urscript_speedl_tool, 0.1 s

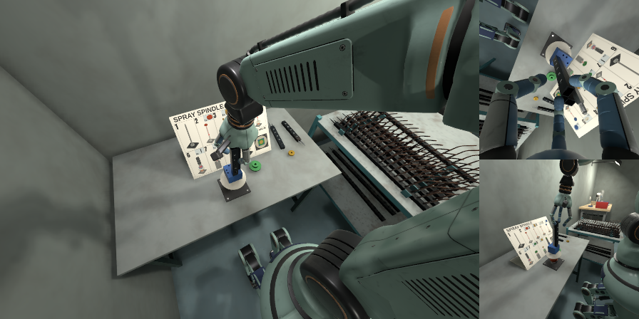R -10 412 307, -8 99 15, -44 -17 88, 41, tips 0 -31 147, 24 13 147, -24 13 147. Base. Camera 728, 0 83 56, 100 0 0

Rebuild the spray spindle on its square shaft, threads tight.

speedl(in_tool([-0.023, -0.101, -0.145, 0.00, -0.04, 0.22]), a=5)
rq_move(172)
set_thumb([0.000, 0.000, 0.000])
set_index([0.000, 0.000, 0.000])
set_middle([0.000, 0.000, 0.000])
set_base([0.000, 0.000, 0.00])
